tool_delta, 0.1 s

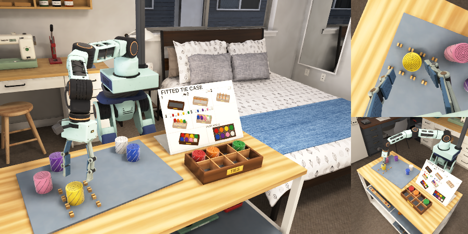R -303 578 785, -6 97 -22, -95 1 31, 76. Base. Camera 1474, 2 42 91, 100 -4 0

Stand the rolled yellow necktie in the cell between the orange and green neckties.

R509509509500502500500
